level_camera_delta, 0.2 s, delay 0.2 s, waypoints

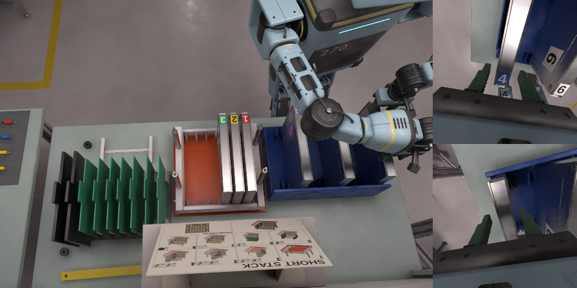R 606 1104 391, 0 100 0, -100 0 -5, 54. L 598 1102 568, 0 100 0, -100 0 -4, 54. Base. Camera 2119, 1 93 37, 100 -1 0

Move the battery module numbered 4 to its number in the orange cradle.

R499537501500500500500 L500537501500500500500 B500500500
